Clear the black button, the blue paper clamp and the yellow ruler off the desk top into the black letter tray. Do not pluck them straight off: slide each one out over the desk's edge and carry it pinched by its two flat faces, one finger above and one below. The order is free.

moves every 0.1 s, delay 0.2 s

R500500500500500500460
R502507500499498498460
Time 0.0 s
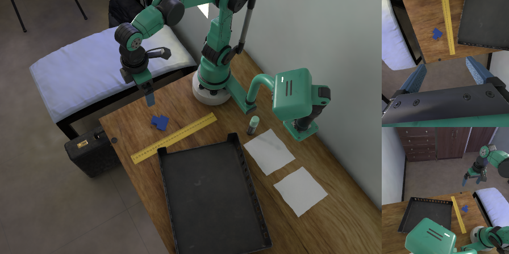C565 R471664352500600500552500414076

R505518500499494495460
R509532500498489492500
R512543500496485490460
R513549501494484488460
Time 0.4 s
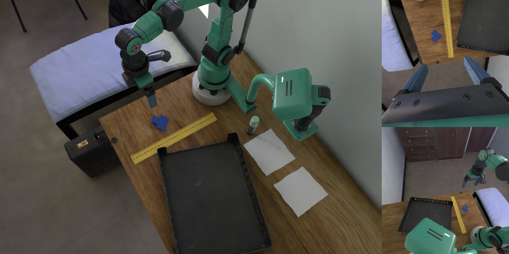C565 R473669352505600499557496418059

R514551501493483487470
R515551501493483488500
R515552500492483488500
R514553500491483488500
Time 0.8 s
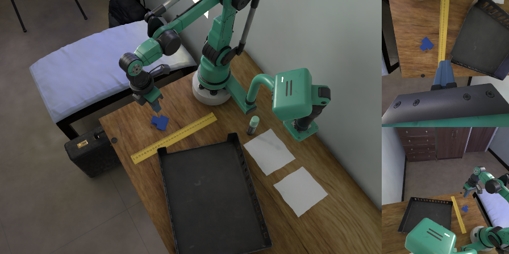C565 R479691352524597494573478435000

R514552501490483488500
R514551501490484489500
R513549501489485490500
R512541501490488491500
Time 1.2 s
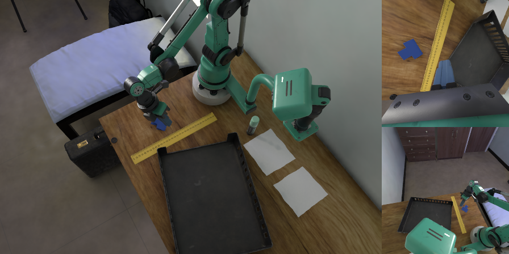C565 R485713352543590489580457459000

R509530501493491493500
R505519501496495496500
R502507501
R500501500500499500500
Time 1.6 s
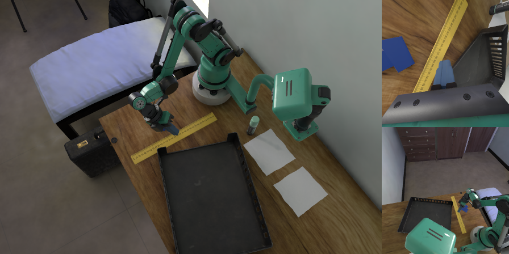C565 R489729353556582486579443479000

R500500500
hold
hold
R500501500
R500506499
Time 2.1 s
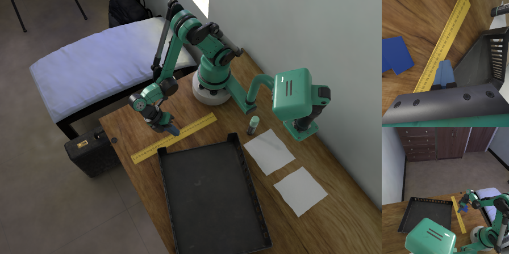C565 R490730353556582486579442480000

R500511498
R499512499
R499509500
R500506500
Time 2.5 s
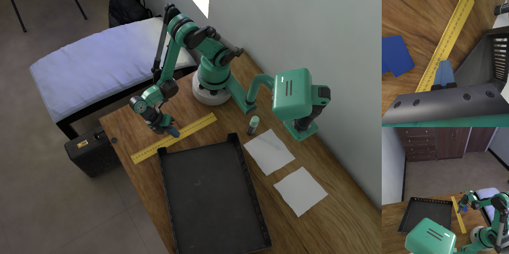C565 R490733352556582486579442480000

R499505499
R494503496
R487502493
R481501490
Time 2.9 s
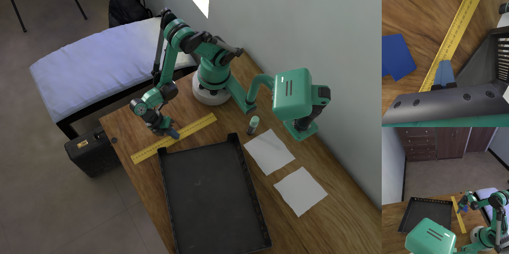C565 R489736352556582487579442480000

R478501488
R476502487
R475502487
R476501488500501501500
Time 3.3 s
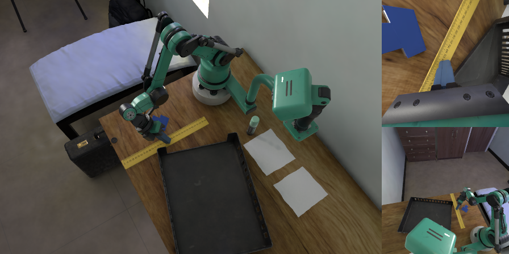C565 R481736348556581487579442481000

R476501488
R476502487
R475502487
R475501487
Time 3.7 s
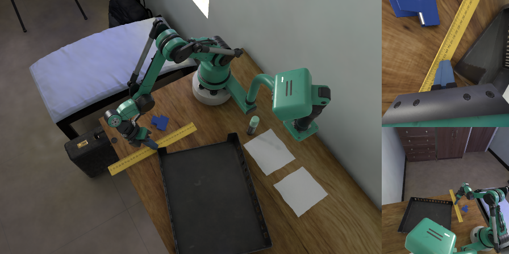C565 R471736342556582486579442480000

R476501487
R477502488
R478502489
R482502490
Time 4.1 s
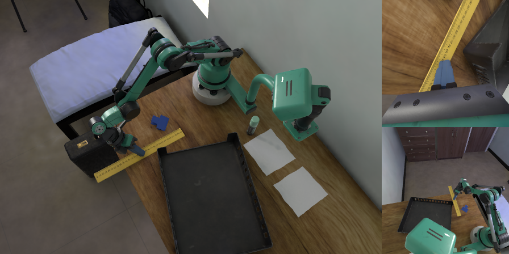C565 R461736337556582486579442480000

R486502492
R492501496
hold
hold
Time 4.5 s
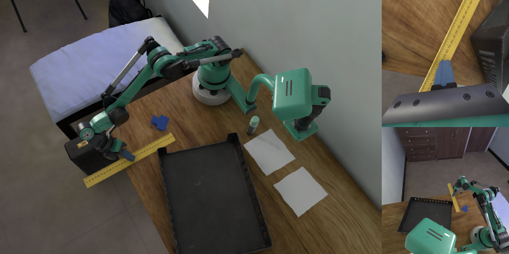C565 R454736333556582486579442480000

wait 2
R499494500500502500500
R498487499499504498500
R496485498498510495500
R494486498497517493540
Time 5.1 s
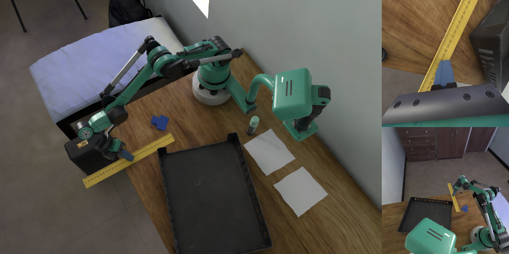C565 R454734333556581485579442479000

R491487497496522491540
R489488497494523490540
R487491497493524490540
R484495497493524491540
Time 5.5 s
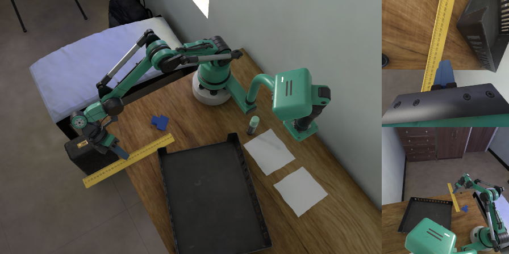C565 R451728332559574466564432463000

R483499497492523492530
R484501497492522493500
R487501497493518495500
R491501498495512497500
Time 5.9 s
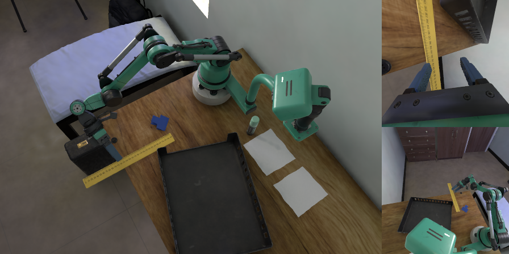C565 R444726330551561439539421453056

R495501499497506498500
hold
hold
hold
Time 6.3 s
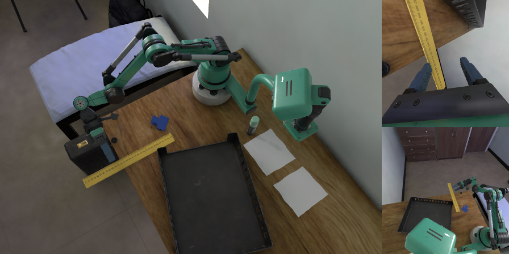C565 R441727329543554428528416453056

hold
R501509500
R501518500
R501521500
R502519498
R504512494
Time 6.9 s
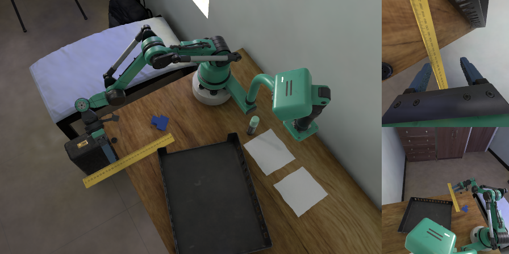C565 R441730329543554428528416453056

R506506490
R507503489
R506501489
R504500493
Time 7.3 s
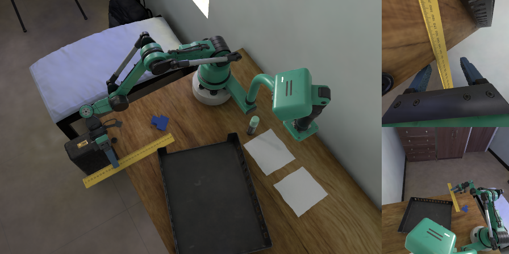C565 R443736327543554428528416453056

hold
hold
R500500500500500500460
R500500500500500500460
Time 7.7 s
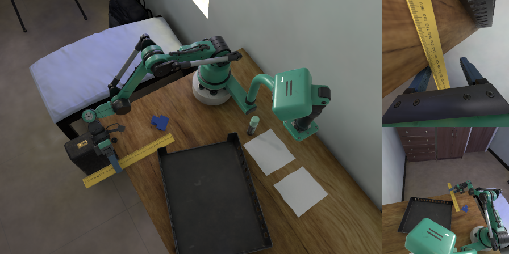C565 R445736324543554428528416453056

R500500500500500500460
R500500500500500500460
R500500500500500500474
hold
hold
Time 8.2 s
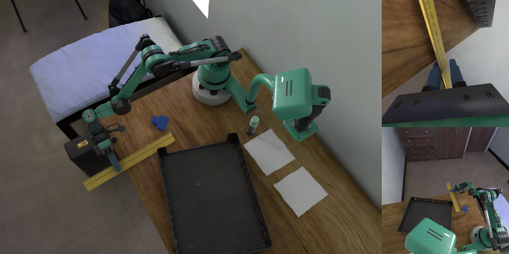C565 R445736324543554428528416453016

hold
hold
hold
hold
hold
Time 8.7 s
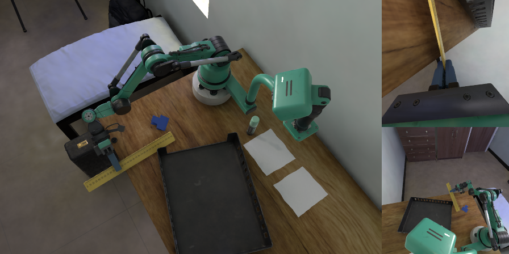C565 R445736324544554428527416454002

R501493501
R503484503
R507479504
R508481505
R506488503
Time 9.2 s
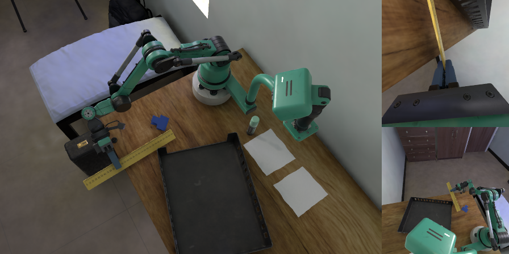C565 R446732325543554428528416453002

hold
hold
hold
R500487501501497501500
R503473500502492502500
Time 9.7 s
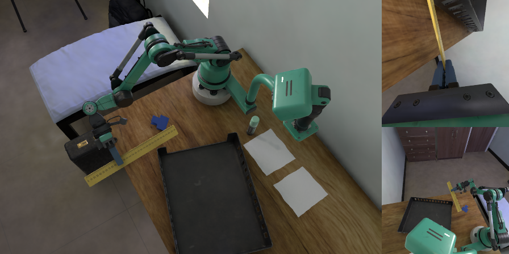C565 R448727326543554428528416453002

R516467494503487503500
R531468486503484503500
R544480480503483503500
R551492477502483503500
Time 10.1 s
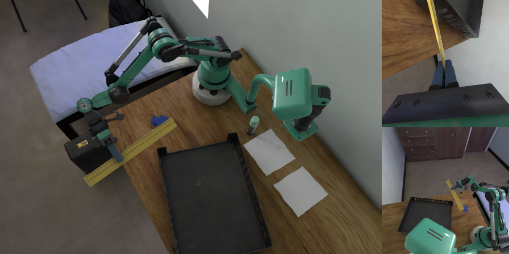C565 R450718325549558435535418454002

R553498476502484503500
R554500475502485504500
R554501475502485504500
R553501475502485504500
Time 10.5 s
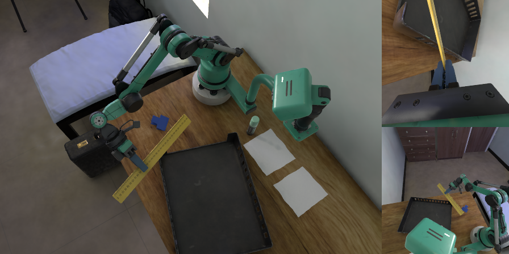C565 R472713316561563451550422462002

R553500475501485504500
R553500475501485503500
R553502475501485503500
R552506475501485504500
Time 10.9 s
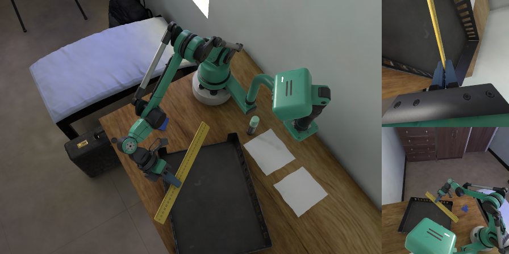C565 R495713305566568467563427473002

R545517478500487504500
R536530482500489503500
R520537491500494501500
R507538497
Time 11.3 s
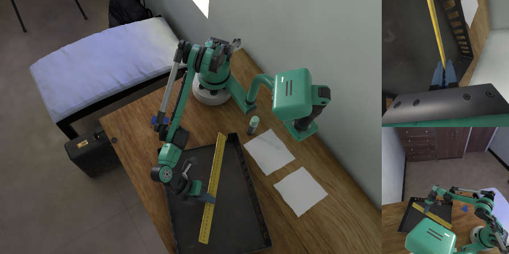C565 R518717295567572483571431487002

R500529500
R499517500
R500507500
R500502500
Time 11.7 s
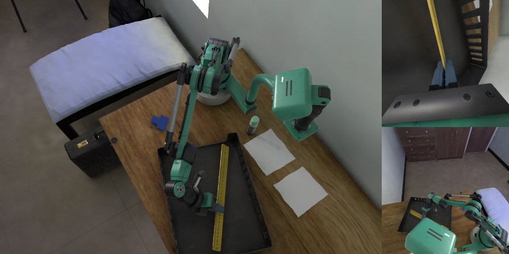C565 R523731293567573487572432491002

hold
hold
R500500500500500500513
hold
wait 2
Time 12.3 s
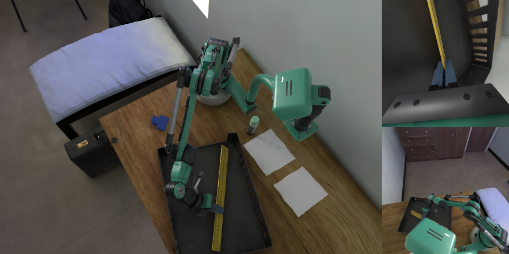C565 R523733293567573486572432491002

hold
hold
R497500500
R491499501
R488499502
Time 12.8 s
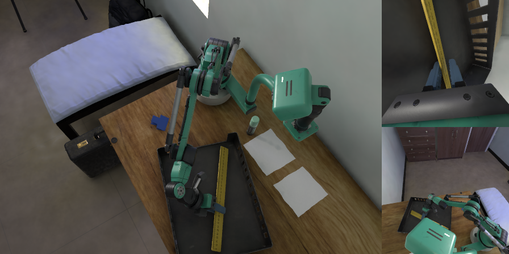C565 R523733293567573487572432491015

R487499502
R487496502
R488490501
R492484501
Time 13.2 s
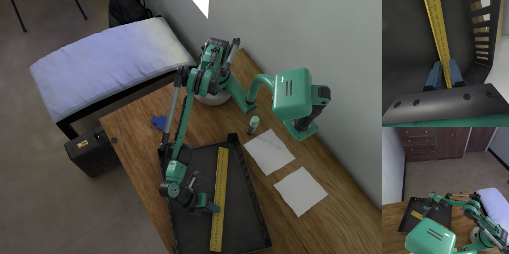C565 R518733293567573487572432491015

R497480501
R499484500
R500493500
R500498500
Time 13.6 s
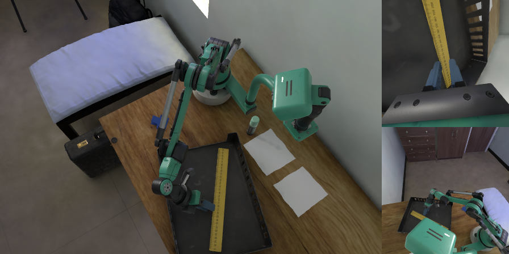C565 R515727294567573487572432491015

hold
hold
R494498504505507499485
R487495510511515498500
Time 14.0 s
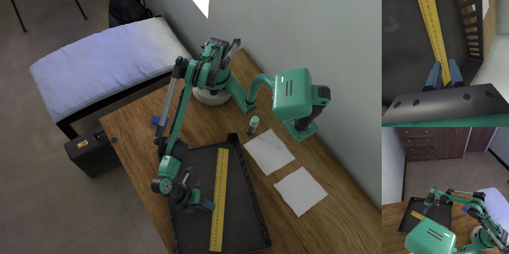C565 R515725294567573487572432491015

R481492515516523497500
R477490517520528496500
R475489519521531495500
R474490520521532495500
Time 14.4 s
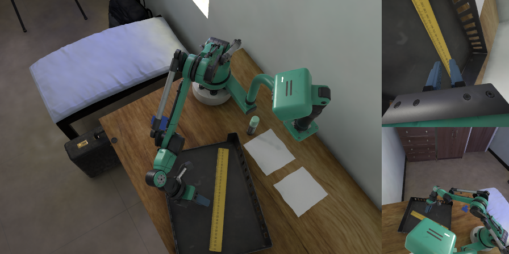C565 R510723297566573483566433466009

R474491520521532494500
R474492520521532493500
R474493520521532493500
R473495520520532492500
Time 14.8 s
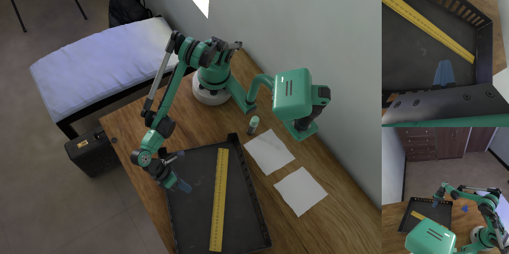C565 R498718306562575476534447422000

R473496520520532492500
R473497521520533491500
R473499521519533491500
R473500521518533491500
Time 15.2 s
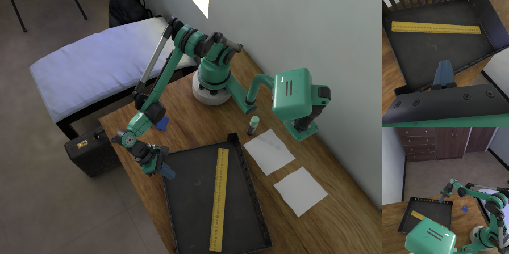C565 R486716314557576471487473405000

R474501520518532490500
R473501520518533489500
R472503521518534489500
R473505521517533489500
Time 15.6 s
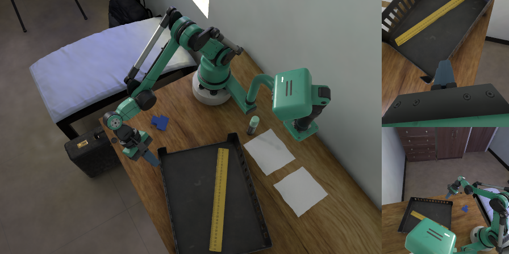C565 R475715323552578465441504419000

R474506521516533488500
R474507520516533488500
R474509519516533488500
R475511519515533488500
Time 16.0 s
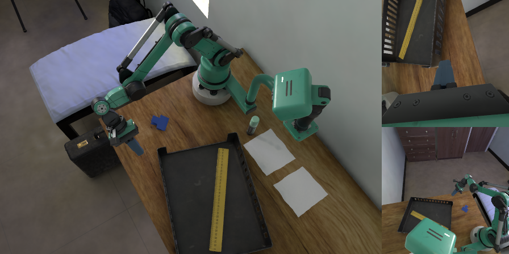C565 R463717332547579460413532462000

R475513519515534487500
R475514519514534487500
R475514519514534487500
R477514518512532487500
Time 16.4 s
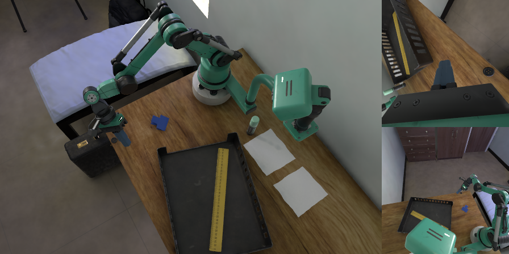C565 R452722340541580457416551516000

R481511515510526489500
R487508510507518493500
R493504505504510496500
R498501502
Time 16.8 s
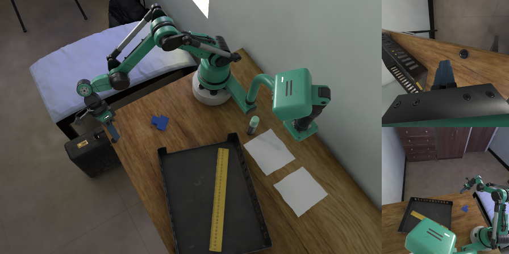C565 R442727348535581454444558559000

hold
hold
hold
R499508499
R499515499
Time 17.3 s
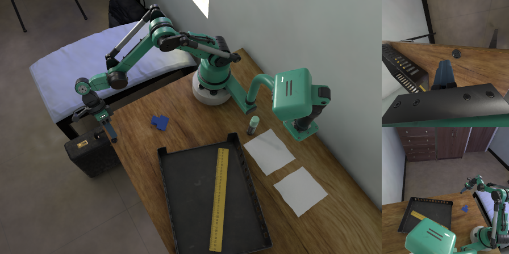C565 R440729349534582454452557566000

R499515499
R499512500
R499509500
R500506500
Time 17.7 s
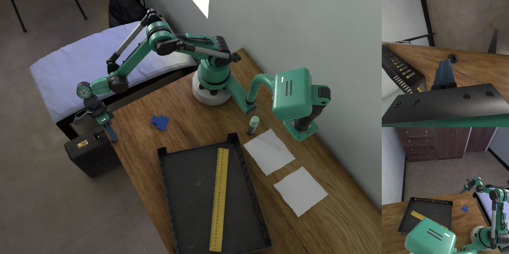C565 R439734349534582454451557566000

R500503500
hold
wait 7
R498502499
R496502497
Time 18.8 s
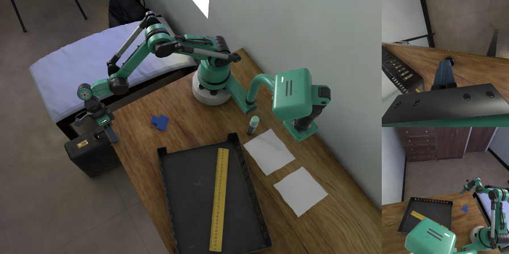C565 R439736349534582454451558566000

R495502496
R495502497
R497502498
R498500499
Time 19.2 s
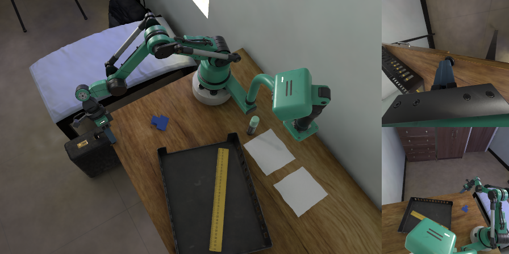C565 R438736348534582454452558566000

R498494499498500499500
R496488499494500496500
R491487500488500491500
R487490500482500487530
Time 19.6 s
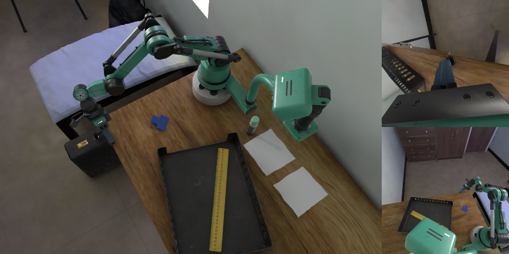C565 R437734348536580452452560565000

R488493501482500488500
R491495501487500491500
R495497500493501495500
hold
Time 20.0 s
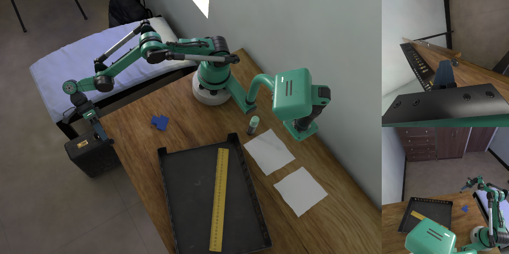C565 R432730348547560436464580548000

hold
R500501500500500500500
hold
R500500500
hold
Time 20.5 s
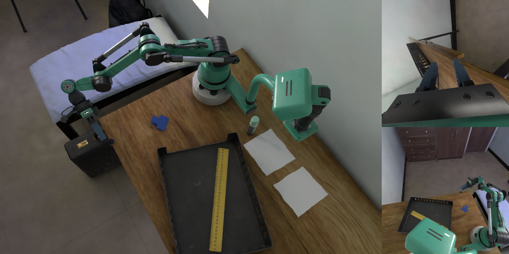C565 R431730348549556433467583545030

hold
R500507500
R500514500
R500516500
R501515500
R503512498
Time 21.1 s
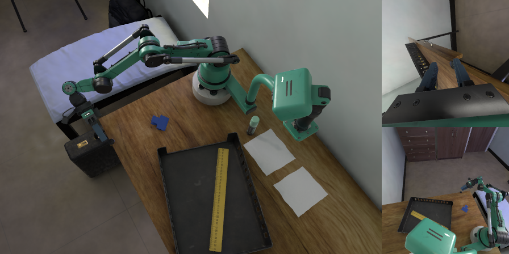C565 R431733348549556433467583545030

R505508496
R504503496
hold
R500500500
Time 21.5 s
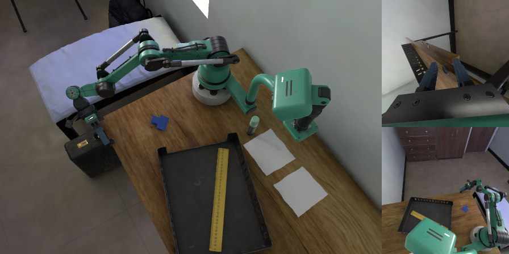C565 R432738347549556433467583545030

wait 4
R500500500500500500470
hold
hold
hold
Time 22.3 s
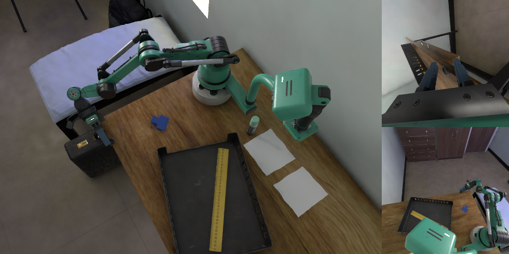C565 R433738346549556433467583545029

R500502500
hold
hold
hold
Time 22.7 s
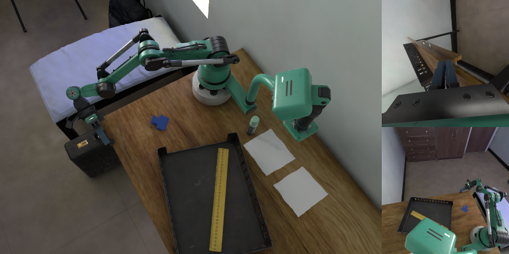C565 R433736346550554432468584544003

R501497502
R503488503
R506481504
R508481505
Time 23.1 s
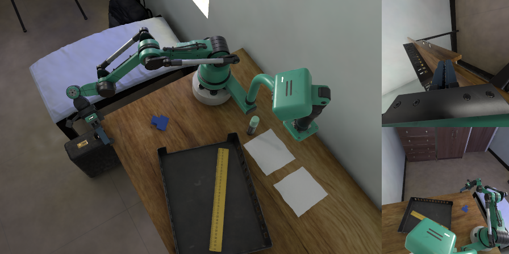C565 R433735347549556433467583545002

R506488504
hold
hold
hold
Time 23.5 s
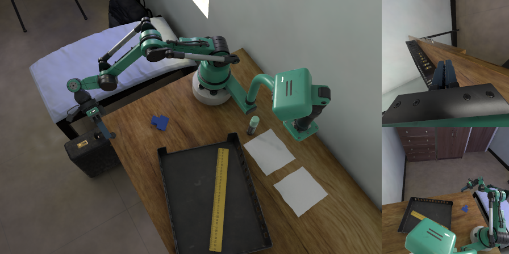C565 R436729348549556433467583545002

R511493496501495501500
R522485493502491502500
R534477490503486503500
R542473488504483503500
R548473486505481504500
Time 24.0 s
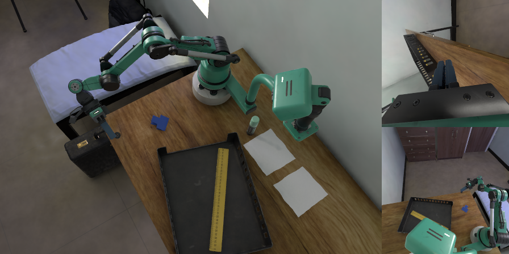C565 R442725347553558439461581544002

R550478485504480505500
R553485484503480505500
R554492484503480505500
R554499484503480505500
